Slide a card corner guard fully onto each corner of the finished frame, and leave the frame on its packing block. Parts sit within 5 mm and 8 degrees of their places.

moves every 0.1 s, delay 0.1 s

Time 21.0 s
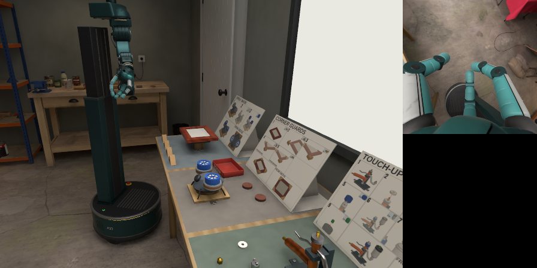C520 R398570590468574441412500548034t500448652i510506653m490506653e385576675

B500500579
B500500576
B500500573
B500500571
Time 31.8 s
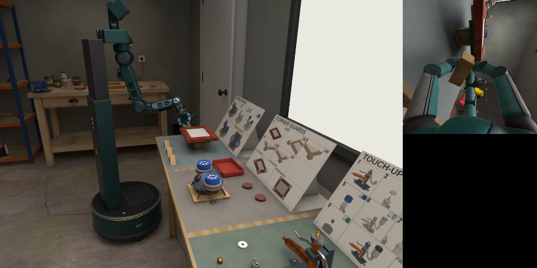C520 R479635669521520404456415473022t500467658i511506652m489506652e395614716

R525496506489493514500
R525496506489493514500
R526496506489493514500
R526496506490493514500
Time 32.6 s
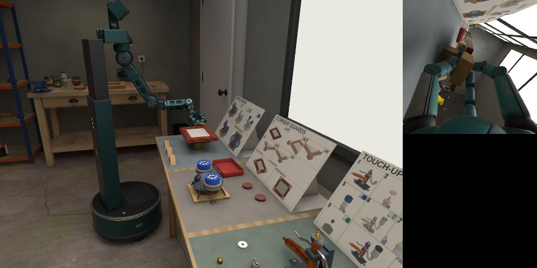C520 R501631672535501406497400497022t500467658i511506652m489506652e414605719

R510499492498498504500
R506500493
hold
hold
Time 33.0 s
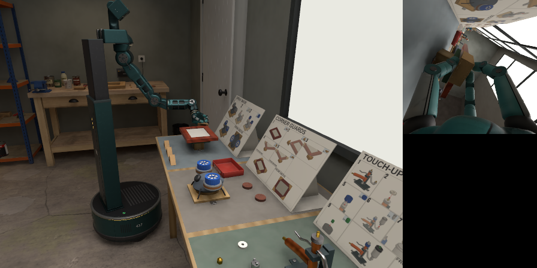C520 R504631670537501407500400499022t500467658i511506652m489506652e418603718

hold
R500499499501500500500
R500499498502501501500
R501498497502501502500
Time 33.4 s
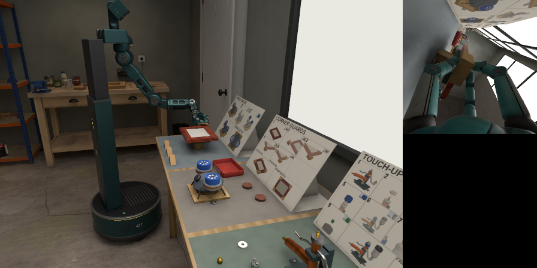C520 R504631669537502407501400498022t500467658i511506652m489506652e418603718

R501498496502500502500
R502499494
R501500492501500501500
R502499490
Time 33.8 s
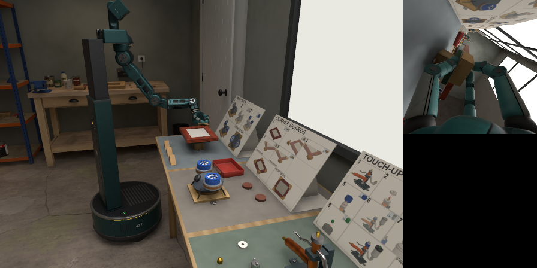C520 R504631667536505407503400496022t500467658i511506652m489506652e418603717

R502499488
R503500485
R503500483
R503500483
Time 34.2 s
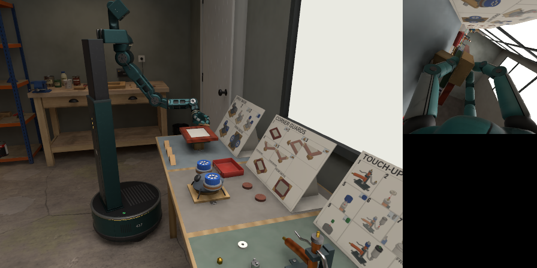C520 R505631661536505407503400495022t500467658i511506652m489506652e420602714

R502500485
R500500487
R499500491
R498500494
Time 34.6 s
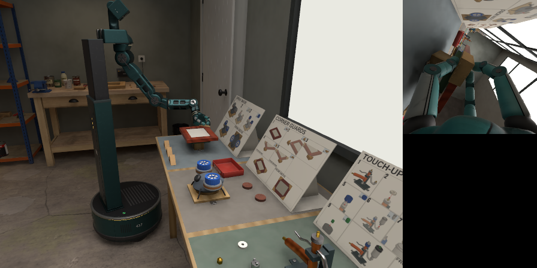C520 R506631655536505407503400495022t500467658i511506652m489506652e420602712

R498500496
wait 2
R499500499
hold
Rt500495499i499500501m500500501
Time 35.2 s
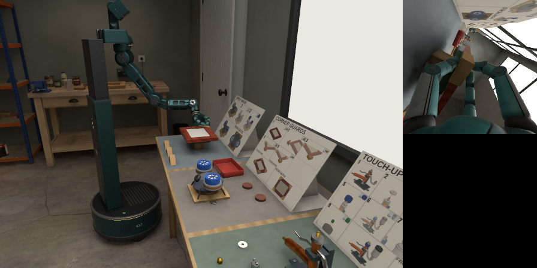C520 R505631655536506407503400495022t500467658i511506652m489506652e419602712

Rt500494499i498499500m502499500
Ri497498500m503498500
Rt500493500
Rt500491500
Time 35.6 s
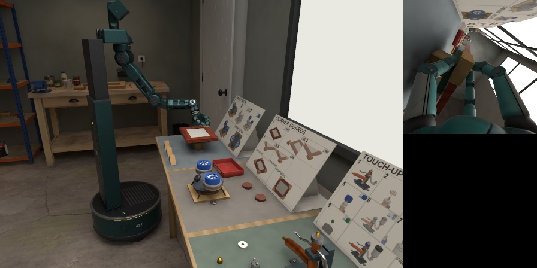C520 R505630654536505407503400496025t500461657i510506653m491505652e419602711

Rt500491500m500500501
Rt500491500i499499499m499501501
hold
hold
